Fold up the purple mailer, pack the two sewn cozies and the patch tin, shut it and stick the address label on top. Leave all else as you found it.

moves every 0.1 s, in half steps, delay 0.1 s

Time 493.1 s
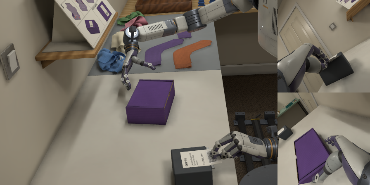C528 R485680620558554439420524445096t515479618i521615619m504615620r487616617l473612597e553648692 L538684482415552501552585499000t515458624i525446626m506445624r490459558l479461553e639622450

hold
hold
L504494501t501486495r499499499l500499499
L508482501
L513468500
L517456500
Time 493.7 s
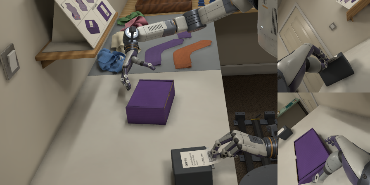C528 R485680620558554439420524445096t515479618i521615619m504615620r487616617l473612597e553648692 L538682482415553502553585499000t515457624i524447625m507446624r490458556l478459551e642619450

L517446500
L513440500
L511438500
L511442500
L509462499
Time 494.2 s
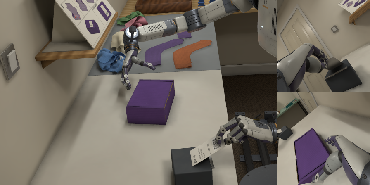C528 R485680620558554439420524445096t515479618i521615619m504615620r487616617l473612597e553648692 L541670482415553501553585499000t515458624i524447625m507446624r490458556l478459551e650612450

hold
hold
hold
hold
hold
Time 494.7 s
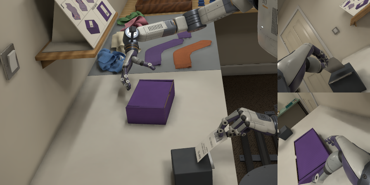C528 R485680620558554439420524445096t515479618i521615619m504615620r487616617l473612597e553648692 L542665482415553501553585499000t515458624i524447625m507446624r490458556l478459551e653609451

R517480506505500504500
R536458512512500509500
R561430521518500515500
R576416524522500521500 L502498501
R589412525528500528500
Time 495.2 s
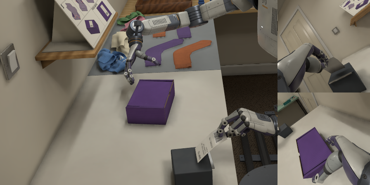C528 R491673622555561443419523447096t515479618i521615619m504615620r487616617l473612597e558644700 L542665482415553501553585499000t515458624i524447625m507446624r490458556l478459551e653609451

R594428518536500535500
R581468505543500540500
R563510492550498544500
R544542486553498548500
R530546490551498547500
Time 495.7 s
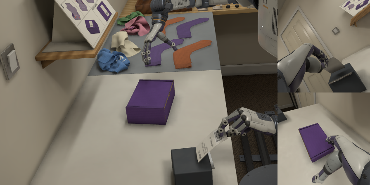C528 R510662626531590468413513453096t515479618i521615619m504615620r487616617l473612597e570629716 L543665482415553501553585499000t515458624i524447625m507446624r490458556l478459551e653609451

R524530498544500542500
R521510506533500532500
R514500508518500520500
R505500504
hold
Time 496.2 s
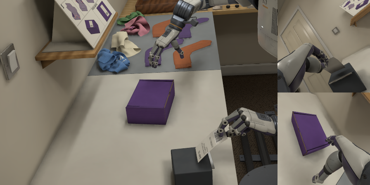C528 R515668627500600499410499455096t515479618i521615619m504615620r487616617l473612597e570630715 L543665482415553501553585499000t515458624i524447625m507446624r490458556l478459551e653609451

hold
hold
B499496500
B495484500
B489469500
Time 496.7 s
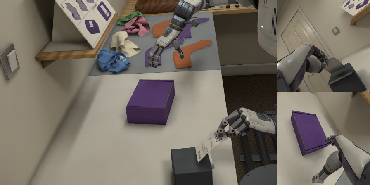C528 R515668628500600500411500455096t515479618i521615619m504615620r487616617l473612597e570630716 L543665482415553501553585499000t515458624i524447625m507446624r490458556l478459551e653609451

R501500509500500500500 B484458500
B483454500
B486459500
B490472500
B495488500
